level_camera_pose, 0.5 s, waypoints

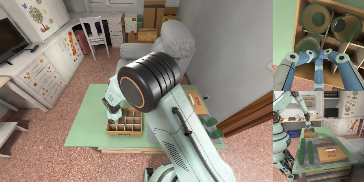R -147 684 304, -8 100 4, 96 9 -27, 0, tips 0 -9 146, 5 4 145, -5 4 145. Base. Camera 1567, 0 77 64, 100 0 0
R463671326492600504596509473000t500500500i500500500m500500500 B500500500

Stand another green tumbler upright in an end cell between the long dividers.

R464674326492600504596509473000t500498500i502501500m498501500
